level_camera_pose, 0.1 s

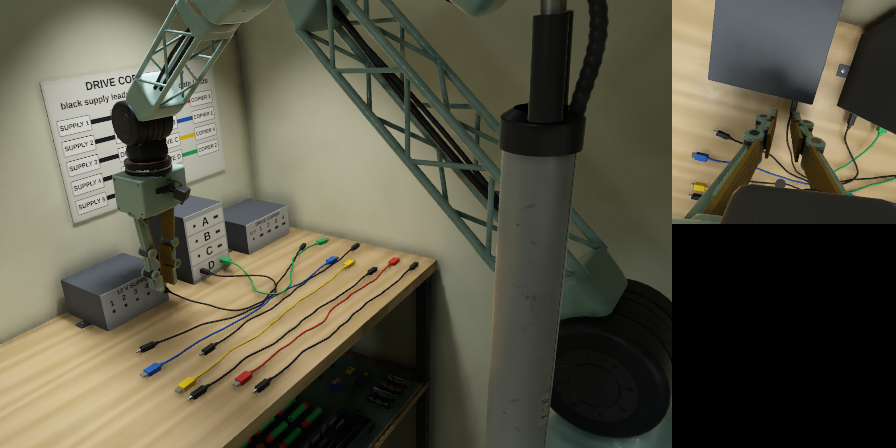R -398 531 1080, -6 100 3, 48 0 88, 25. Base. Camera 613, -2 37 93, 100 5 0
R400633520494600503548500588025 B500500500

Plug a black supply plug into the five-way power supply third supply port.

R403631510493600502525500597040
